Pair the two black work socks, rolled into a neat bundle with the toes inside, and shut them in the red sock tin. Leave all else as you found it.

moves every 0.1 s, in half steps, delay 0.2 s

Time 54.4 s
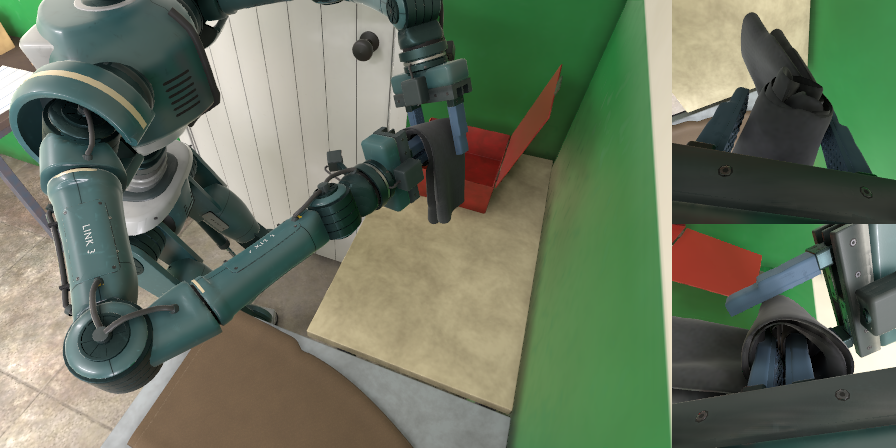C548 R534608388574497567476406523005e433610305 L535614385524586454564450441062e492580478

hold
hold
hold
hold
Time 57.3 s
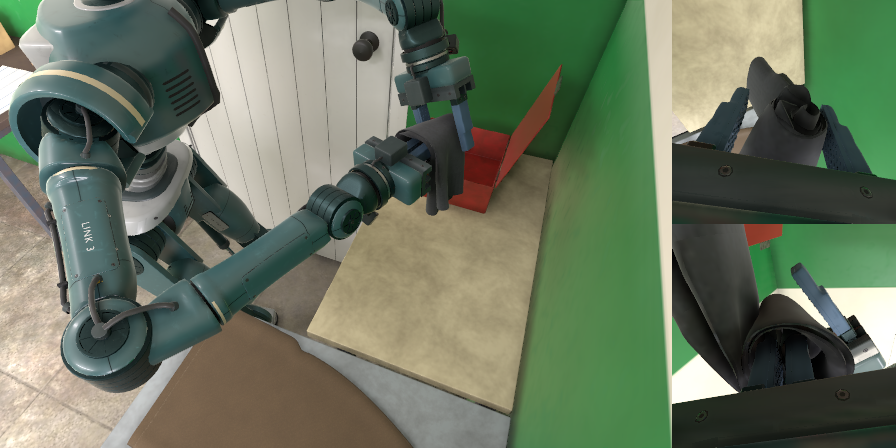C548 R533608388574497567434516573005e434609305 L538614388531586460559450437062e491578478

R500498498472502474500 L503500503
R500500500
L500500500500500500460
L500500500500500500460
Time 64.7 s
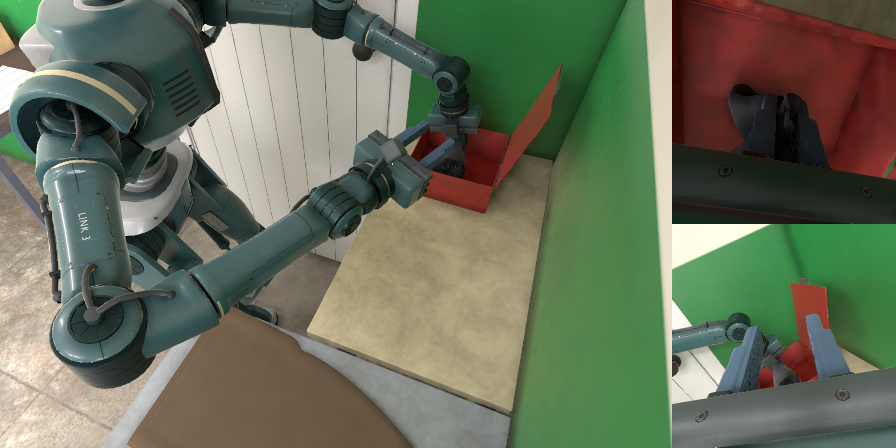C548 R533608388574498567566517427040e435602304 L568678459525597500587478456014e492607497

L522516489496500491500
L517510492496500491500
L509504496
hold
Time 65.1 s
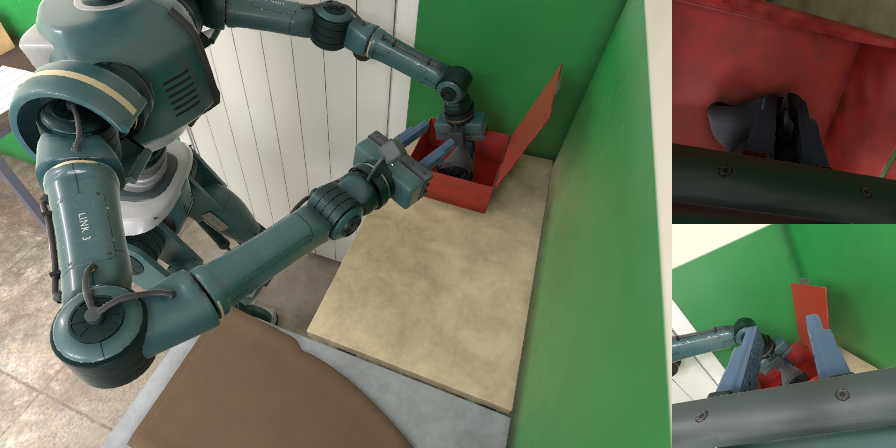C548 R534608388574498567566517427040e435602304 L574682457531595497585471456014e491610492

hold
hold
hold
L500500500498500498540
L500500500498500498540
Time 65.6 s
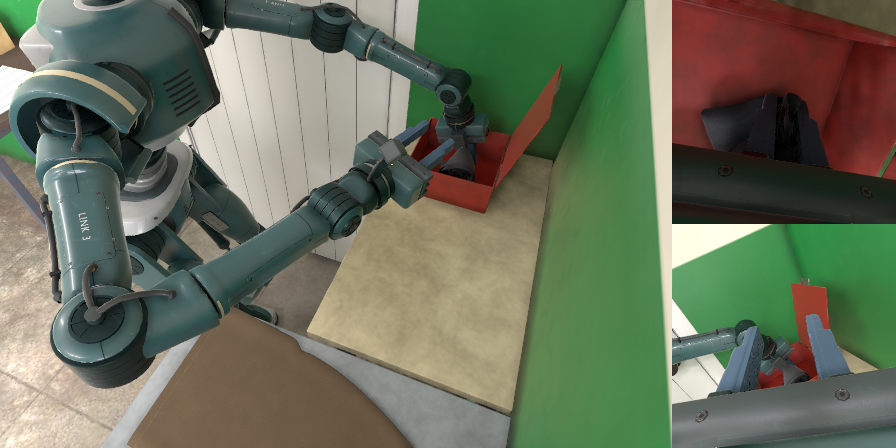C548 R534608388574497567566517427040e435602304 L575683456533594496584468456014e491611491

L500500500500498500536
hold
hold
hold
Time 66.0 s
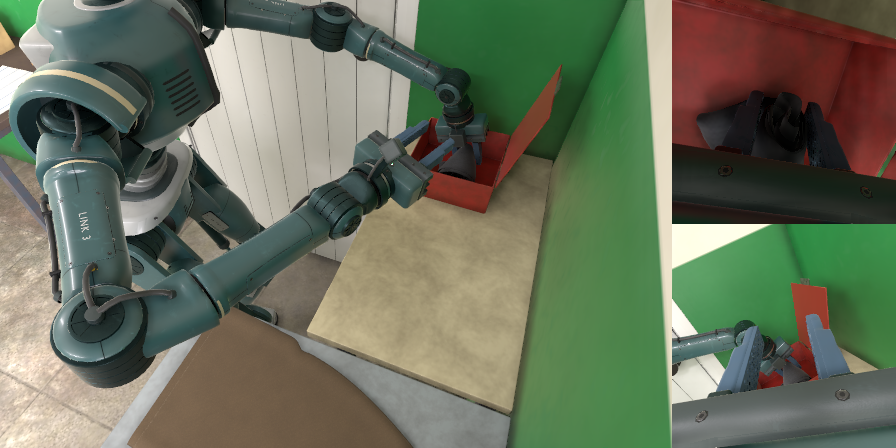C548 R534608388574498567566517427040e435602304 L575683457534594495584467457042e491611492

hold
hold
L494480499
L482444502
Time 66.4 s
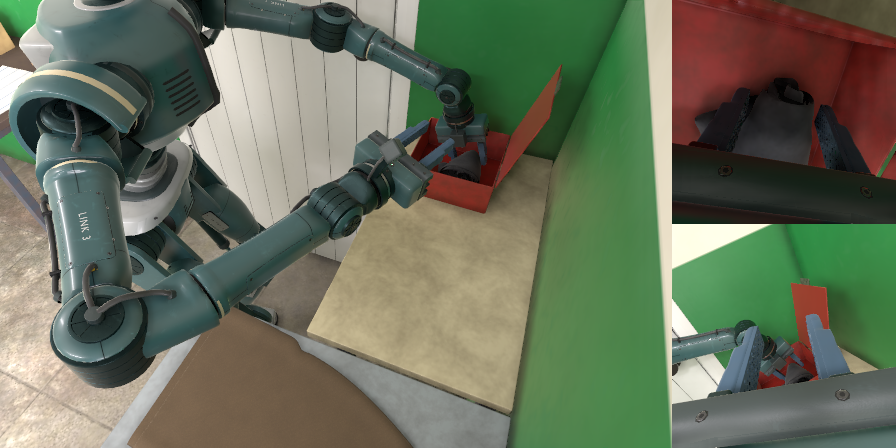C548 R534608388574497567566517427040e435602304 L575682456534594495584468457060e491611492

L477416507e504444565
L477408509
L485406505
L491404504498502500500
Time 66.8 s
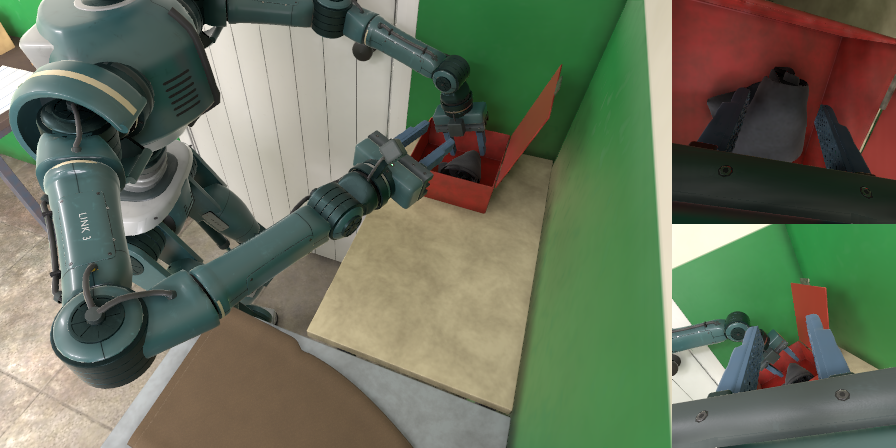C548 R533608388574497567566517427040e435602304 L572672457534594495584467457060e492604500

R513504505498502502500e516492507 L495410497
R535512519497504505500e540476516 L498420490500504498500
R554516529496504509500e564464529 L500426480500504498500
R567522534492506512500e571452535 L500426471498504498500
